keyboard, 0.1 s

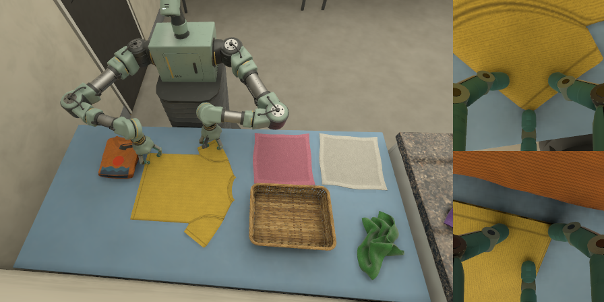R -441 1016 564, 0 100 1, 34 -1 94, 50, tips 0 -33 147, 29 17 147, -29 17 147. L -131 1016 625, 0 100 0, -98 0 -22, 50, tips 0 33 147, 29 -16 147, -29 -16 147. Base. Camera 1835, -6 87 49, 100 7 0

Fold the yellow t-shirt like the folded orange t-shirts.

R> f1 x1 L> f1
